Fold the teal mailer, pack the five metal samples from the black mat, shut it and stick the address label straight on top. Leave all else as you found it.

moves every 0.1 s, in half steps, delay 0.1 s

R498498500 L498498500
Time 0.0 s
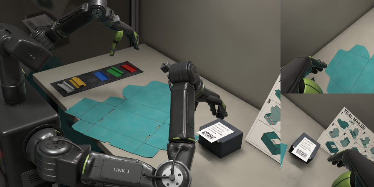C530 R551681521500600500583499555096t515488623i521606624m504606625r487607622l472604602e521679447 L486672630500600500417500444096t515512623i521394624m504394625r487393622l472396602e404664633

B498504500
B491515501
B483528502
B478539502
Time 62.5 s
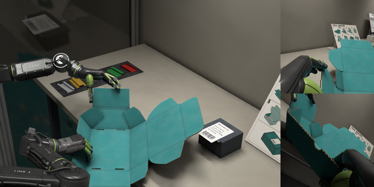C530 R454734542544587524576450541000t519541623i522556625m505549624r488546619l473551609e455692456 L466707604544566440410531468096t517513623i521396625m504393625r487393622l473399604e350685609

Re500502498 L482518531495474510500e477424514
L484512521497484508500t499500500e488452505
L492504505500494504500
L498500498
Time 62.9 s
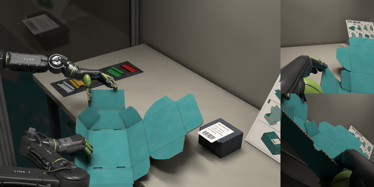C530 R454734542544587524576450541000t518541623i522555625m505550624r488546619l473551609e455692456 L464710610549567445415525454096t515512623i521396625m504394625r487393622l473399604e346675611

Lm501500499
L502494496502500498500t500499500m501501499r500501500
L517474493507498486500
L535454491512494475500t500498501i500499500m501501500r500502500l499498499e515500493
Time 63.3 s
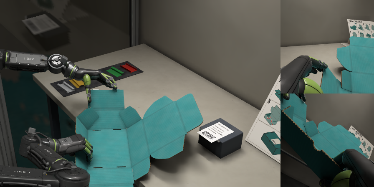C530 R454734542544587524576450541000t518541623i522555625m505550624r488546619l473551609e455692456 L464710610550567445415525453096t515512623i521396625m504395625r487393622l473398604e346674611

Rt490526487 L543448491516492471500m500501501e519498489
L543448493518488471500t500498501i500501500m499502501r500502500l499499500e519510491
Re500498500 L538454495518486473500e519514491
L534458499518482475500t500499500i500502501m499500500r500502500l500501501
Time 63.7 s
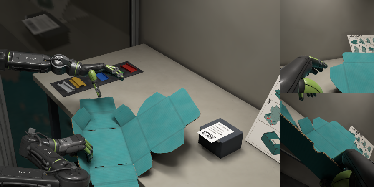C530 R454733542544587524576450541000t517541624i522554624m505551625r488548620l473551609e455692456 L474698609568561458427549452096t515510624i521397625m504397625r487396622l472397603e350675609

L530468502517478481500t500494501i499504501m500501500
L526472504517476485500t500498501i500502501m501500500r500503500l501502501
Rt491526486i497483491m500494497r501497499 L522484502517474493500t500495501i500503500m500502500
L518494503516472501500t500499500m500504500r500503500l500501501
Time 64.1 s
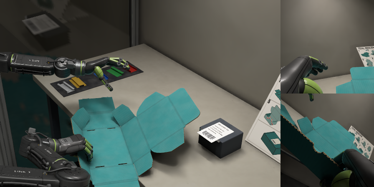C530 R454734542544587524576450541000t517541624i522554624m505551625r488548620l473551609e455692456 L481692611579556476441563450092t515506625i521400626m504397625r487398622l472400604e353675607

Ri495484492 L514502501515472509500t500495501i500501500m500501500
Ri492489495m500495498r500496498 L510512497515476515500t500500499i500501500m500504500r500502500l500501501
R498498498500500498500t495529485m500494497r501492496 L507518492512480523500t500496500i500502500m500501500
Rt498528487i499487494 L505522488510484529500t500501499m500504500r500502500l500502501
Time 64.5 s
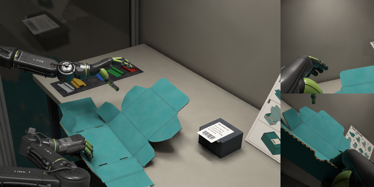C530 R454734542544587524576450541000t511540624i521552623m505552626r487551622l473552609e455692456 L485695612577563500447565446086t515502625i521402626m504401625r487401622l472401605e362661599

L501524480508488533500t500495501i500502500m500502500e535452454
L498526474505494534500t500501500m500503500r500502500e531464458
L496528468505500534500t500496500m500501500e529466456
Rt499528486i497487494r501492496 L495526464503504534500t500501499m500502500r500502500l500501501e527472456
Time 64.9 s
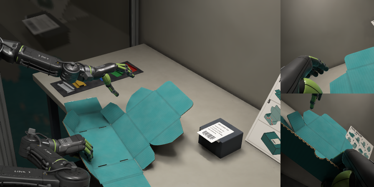C530 R454734542544586524576450541000t512539624i523552623m505552625r488550621l473552609e455692456 L485702608559580509436553445081t515500625i521405626m504404625r487403622l472403606e369652590

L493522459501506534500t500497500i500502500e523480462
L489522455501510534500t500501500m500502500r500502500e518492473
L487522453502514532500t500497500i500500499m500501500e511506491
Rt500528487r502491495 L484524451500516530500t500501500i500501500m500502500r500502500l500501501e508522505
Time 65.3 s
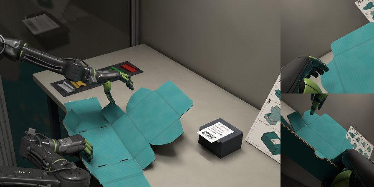C530 R454734542544586524576450541000t512539624i522552624m505552625r487550621l473552609e455692456 L483708599537592508421536450078t515499625i521407626m504406625r487405622l472404607e372650584

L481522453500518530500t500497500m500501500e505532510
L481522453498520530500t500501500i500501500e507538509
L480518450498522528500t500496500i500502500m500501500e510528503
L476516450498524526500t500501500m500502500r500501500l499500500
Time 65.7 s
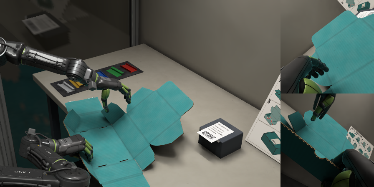C530 R454734542544586524576450541000t513539624i522552624m505552625r487549621l473552609e455692456 L478713588516599502409516462075t515497625i521408626m504407625r487407622l473407608e373656586

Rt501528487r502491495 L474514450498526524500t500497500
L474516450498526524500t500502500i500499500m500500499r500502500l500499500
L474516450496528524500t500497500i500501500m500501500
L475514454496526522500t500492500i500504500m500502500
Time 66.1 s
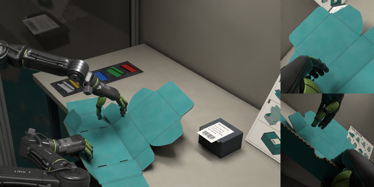C530 R454734542544586524576450541000t513539624i522552624m505551625r488549621l473552609e455692456 L473717578500600500402500478072t515496625i521409626m504409625r487408622l472408608e375658585

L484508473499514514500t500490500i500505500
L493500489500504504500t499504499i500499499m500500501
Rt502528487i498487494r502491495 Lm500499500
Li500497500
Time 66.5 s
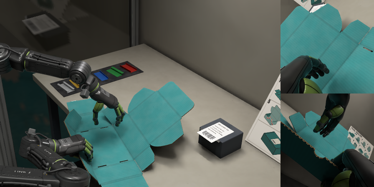C530 R454734541544586524576450541000t513539624i522552624m505551625r488549621l473552609e455692456 L470719571489599499401489490064t515490625i521412625m504410625r487409622l472407608e376660584

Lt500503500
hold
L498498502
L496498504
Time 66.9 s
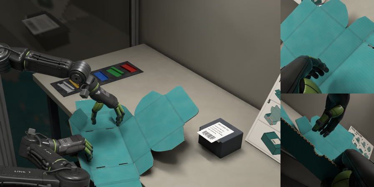C530 R454734542544586524576450541000t513539624i519553624m505551625r489547620l473552609e455692456 L470719572490599499401490490073t515497624i521409625m504409625r487409622l472407608e376660584

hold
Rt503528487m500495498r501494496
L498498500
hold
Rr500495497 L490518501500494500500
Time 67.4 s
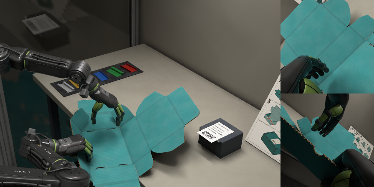C530 R454734541544586524576450541000t514539624i519553624m504551625r489547619l473552609e455692456 L470719572490599499401490490073t515497624i521409625m504409625r487409622l472407608e376660584

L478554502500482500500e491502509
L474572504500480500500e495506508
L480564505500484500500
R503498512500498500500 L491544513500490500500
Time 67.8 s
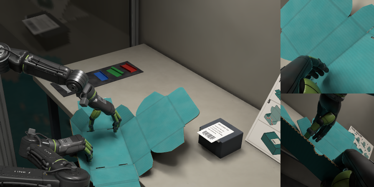C530 R454734542544586524576450541000t514540624i519553624m504551625r488547619l473552609e455692456 L466731573489599498403489479073t515497624i521409625m504409625r487409622l472407608e375661586

R510498533500496500500 L501518534500492500500
R515498547500494500500e498490528 L506502551500492500500
R516498553500494500500 L506502557500492500500
R518498551500494500500 L508502555500494500500
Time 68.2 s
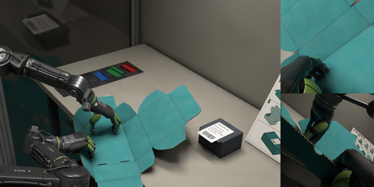C530 R456734548543586526575450543000t514540624i519553624m504551625r488546619l473552609e455691459 L466734579490599498404490473073t515497624i521409625m504409625r487409622l472407608e375664587

R516496551500494500500 L508502555500494502500
R516496551500494500500 L508502555500494502500i500501500
R518496551500494498500t504528486r501495497 L508502555500494500500
R518496551500494498500e494492532 L508502555500492500500
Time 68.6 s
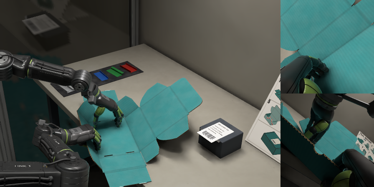C530 R461734561542587527573450547000t514540624i519553624m504551625r488546619l473552609e453691467 L469734593490599497406490468073t515497624i521409625m504409625r487409622l472407608e376670587

R516496549500494500500e494492530 L508500553500492502500m499500501
R511496537502494500500e494496522 L503502540
R505498516 L499502518500498502500
L496502504
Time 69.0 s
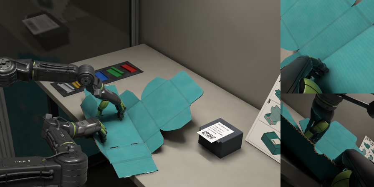C530 R464734570541587529570450550000t514540624i519553624m504551625r488546619l473552609e452689472 L472734603491599496407490464073t515497624i521410625m504410625r487409622l472407608e379674583

hold
hold
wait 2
L492502499
R496498500 B501501498
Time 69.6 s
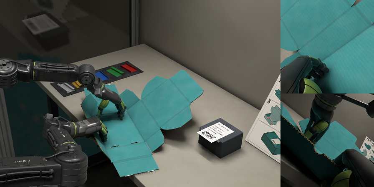C530 R464734570541586530570450550000t514540624i519553624m504551625r488546619l473552609e452690472 L472734603491599496407490464073t515497624i521410625m504410625r487409622l472407608e379674583

R494498500 L490502499500498502500 B502502497
R494498500500498500500 L488502499 B502503496
R492496499 L486502501500498500500 B503504495
R492496497500498500500 L484502499 B503505494
